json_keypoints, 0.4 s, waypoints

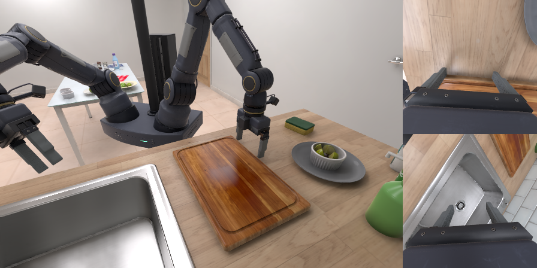R 574 130 1054, 0 53 -85, 0 85 53, 77. L 186 521 934, 0 0 -100, 70 72 0, 110. Camera 761 567 1318, -80 -31 -52, -35 94 -2
{"right": {"points": [574.4, 66.1, 1156.0, 574.3, 88.4, 1028.5, 574.6, 170.7, 1079.9]}, "left": {"points": [185.7, 521.2, 1053.9, 230.9, 567.7, 933.8, 140.4, 474.3, 933.9]}}

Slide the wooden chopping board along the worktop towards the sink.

{"right": {"points": [573.9, 65.9, 1156.4, 573.8, 88.3, 1028.9, 574.1, 170.6, 1080.3]}, "left": {"points": [214.5, 471.9, 1050.3, 251.7, 525.4, 930.4, 177.8, 418.5, 930.2]}}
